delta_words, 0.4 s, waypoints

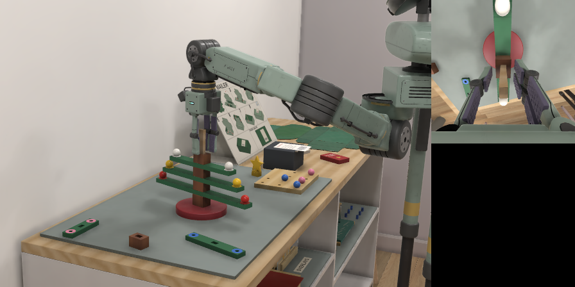R -27 392 1584, 0 100 0, 68 0 73, 39. Base. Camera 585, 0 24 97, 100 -2 0

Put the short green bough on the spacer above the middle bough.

R right 33 up 21 near 66 cw 2 open 7 B500500500
